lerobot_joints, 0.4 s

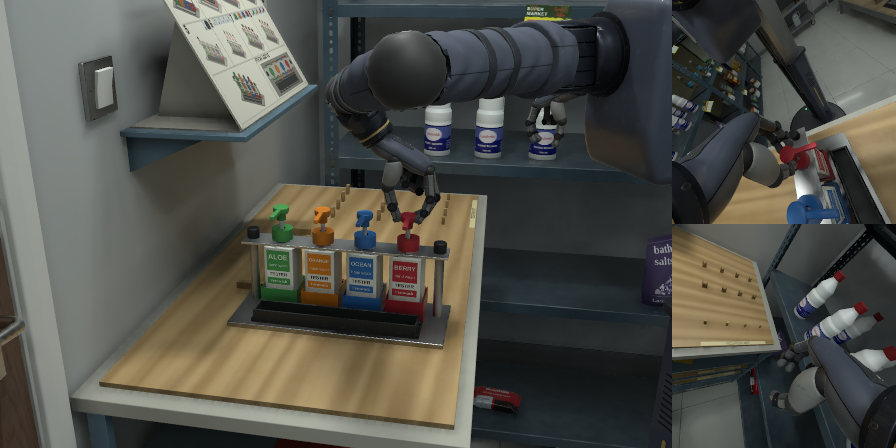R joints 88 41 -99 113 51 -61 64, 536 -90 202, 0 0 -100, 94 34 0, 38, tips 15 20 124, 24 73 125, 6 73 125, -10 40 66, -22 39 60. L joints 82 119 -99 127 118 -86 -106, 173 408 201, -3 3 -100, 34 94 2, 18, tips 16 -29 124, 25 -62 125, 6 -61 123, -10 -43 56, -22 -42 51. Torso joints 780. Base. Camera -867 866 610, 89 -28 -35, -31 -95 -1
{"right_j1.pos": 88.0, "right_j2.pos": 40.6, "right_j3.pos": -99.5, "right_j4.pos": 112.7, "right_j5.pos": 51.0, "right_j6.pos": -60.7, "right_j7.pos": 64.5, "right_grip.pos": 39, "right_thumb_x.pos": 14.6, "right_thumb_y.pos": 20.2, "right_thumb_z.pos": 124.4, "right_index_x.pos": 23.8, "right_index_y.pos": 72.9, "right_index_z.pos": 125.1, "right_middle_x.pos": 5.9, "right_middle_y.pos": 73.1, "right_middle_z.pos": 124.8, "right_ring_x.pos": -10.1, "right_ring_y.pos": 40.1, "right_ring_z.pos": 66.0, "right_little_x.pos": -21.6, "right_little_y.pos": 39.0, "right_little_z.pos": 59.7, "left_j1.pos": 82.2, "left_j2.pos": 118.6, "left_j3.pos": -98.7, "left_j4.pos": 127.2, "left_j5.pos": 118.5, "left_j6.pos": -86.1, "left_j7.pos": -105.5, "left_grip.pos": 19, "left_thumb_x.pos": 16.3, "left_thumb_y.pos": -28.5, "left_thumb_z.pos": 124.1, "left_index_x.pos": 25.4, "left_index_y.pos": -62.4, "left_index_z.pos": 124.5, "left_middle_x.pos": 6.1, "left_middle_y.pos": -61.2, "left_middle_z.pos": 122.8, "left_ring_x.pos": -10.2, "left_ring_y.pos": -42.9, "left_ring_z.pos": 55.7, "left_little_x.pos": -22.0, "left_little_y.pos": -41.8, "left_little_z.pos": 50.9, "t1.pos": 780.3, "forward.pos": 0.0, "left.pos": 0.0, "turn_left.pos": 0.0}

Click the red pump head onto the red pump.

{"right_j1.pos": 88.1, "right_j2.pos": 40.3, "right_j3.pos": -99.4, "right_j4.pos": 112.4, "right_j5.pos": 51.2, "right_j6.pos": -60.8, "right_j7.pos": 64.4, "right_grip.pos": 39, "right_thumb_x.pos": 14.8, "right_thumb_y.pos": 19.9, "right_thumb_z.pos": 124.4, "right_index_x.pos": 23.8, "right_index_y.pos": 73.1, "right_index_z.pos": 125.2, "right_middle_x.pos": 5.9, "right_middle_y.pos": 73.1, "right_middle_z.pos": 124.8, "right_ring_x.pos": -10.1, "right_ring_y.pos": 40.2, "right_ring_z.pos": 65.7, "right_little_x.pos": -21.2, "right_little_y.pos": 39.3, "right_little_z.pos": 58.8, "left_j1.pos": 81.6, "left_j2.pos": 117.5, "left_j3.pos": -100.5, "left_j4.pos": 126.2, "left_j5.pos": 117.5, "left_j6.pos": -84.7, "left_j7.pos": -107.0, "left_grip.pos": 3, "left_thumb_x.pos": 18.4, "left_thumb_y.pos": -57.2, "left_thumb_z.pos": 113.1, "left_index_x.pos": 22.5, "left_index_y.pos": -50.5, "left_index_z.pos": 120.5, "left_middle_x.pos": 5.3, "left_middle_y.pos": -48.9, "left_middle_z.pos": 118.1, "left_ring_x.pos": -10.3, "left_ring_y.pos": -43.2, "left_ring_z.pos": 55.4, "left_little_x.pos": -21.6, "left_little_y.pos": -41.9, "left_little_z.pos": 51.0, "t1.pos": 779.7, "forward.pos": 0.0, "left.pos": 0.0, "turn_left.pos": 0.0}
